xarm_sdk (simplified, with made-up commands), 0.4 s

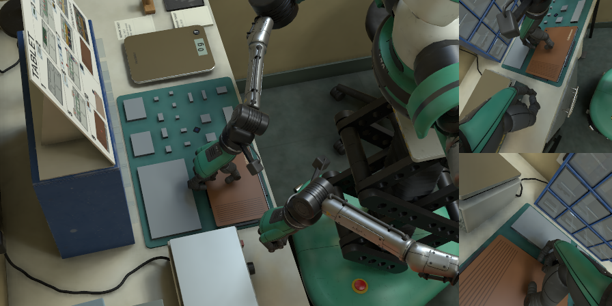R 484 57 13, -14 -1 -99, 99 9 -14, 27, tips 16 18 107, 16 75 108, 7 44 74, -10 40 66, -22 39 60. L 360 253 73, -29 15 -94, -83 45 33, 0, tips 32 -78 94, 29 -110 122, 5 -41 64, -10 -38 59, -22 -37 55. Base. Camera 604 914 1370, -10 -57 -82, -99 15 1
right.set_servo_cartesian([484.4, 57.0, 13.2, -172.0, 0.1, 95.1])
right.set_gripper_position(235)
right.move_thumb(15.6, 17.7, 107.0)
right.move_index(16.2, 74.9, 107.8)
right.move_middle(6.7, 43.6, 74.0)
right.move_ring(-9.9, 40.0, 66.2)
right.move_little(-21.5, 39.2, 59.7)
left.set_servo_cartesian([360.5, 252.5, 72.7, 160.8, -0.2, -118.4])
left.set_gripper_position(0)
left.move_thumb(32.4, -78.4, 94.4)
left.move_index(29.1, -109.6, 121.9)
left.move_middle(5.4, -40.5, 64.1)
left.move_ring(-9.7, -37.7, 58.9)
left.move_little(-22.0, -37.5, 54.7)
base.move(0.0, 0.0, 0.0)

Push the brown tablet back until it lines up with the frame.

right.set_servo_cartesian([487.4, 57.5, 13.4, -171.5, 0.1, 95.4])
right.set_gripper_position(213)
right.move_thumb(15.7, 17.7, 106.9)
right.move_index(16.2, 69.7, 105.8)
right.move_middle(6.7, 43.6, 74.1)
right.move_ring(-9.8, 40.1, 66.7)
right.move_little(-21.4, 39.2, 60.2)
left.set_servo_cartesian([359.9, 252.6, 73.1, 160.9, -0.2, -118.4])
left.move_index(28.3, -109.8, 121.2)
left.move_middle(5.4, -40.7, 63.8)
left.move_ring(-10.2, -37.1, 59.0)
left.move_little(-21.2, -37.1, 54.8)
